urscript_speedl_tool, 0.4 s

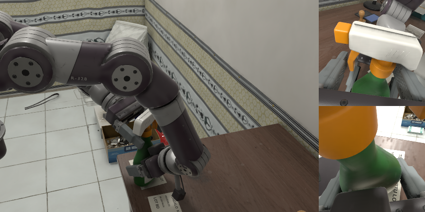R -40 627 672, -53 61 59, 74 0 67, 83. L -21 525 672, 74 38 -56, -60 -1 -80, 80. Camera 681, 0 54 84, 100 -1 0

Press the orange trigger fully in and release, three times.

speedl(in_tool([0.000, 0.000, 0.000, 0.00, 0.00, 0.00]), a=5) # right
rq_move(57) # right
speedl(in_tool([0.000, 0.001, -0.095, 0.00, 0.00, 0.00]), a=5) # left
rq_move(38) # left
